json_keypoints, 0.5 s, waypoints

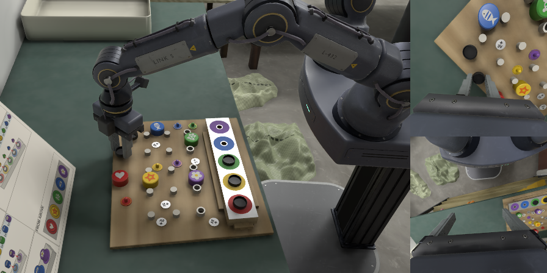R 312 -85 305, 0 0 -100, 0 100 0, 110. L 653 239 31, 0 0 -100, -81 58 0, 29. Base. Camera 491 890 679, -4 -74 -67, -100 -2 7
{"right": {"points": [312.6, -84.6, 425.3, 312.3, -149.7, 305.3, 312.4, -19.7, 305.3]}, "left": {"points": [653.2, 238.5, 151.0, 633.2, 253.0, 31.0, 673.3, 224.3, 31.0]}, "base": [0.0, 0.0, 0.000]}

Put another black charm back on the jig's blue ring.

{"right": {"points": [312.5, -84.6, 425.3, 312.2, -149.7, 305.4, 312.3, -19.7, 305.2]}, "left": {"points": [621.2, 233.2, 183.3, 603.0, 246.7, 63.3, 639.9, 220.3, 63.3]}, "base": [-0.2, 0.0, 0.000]}
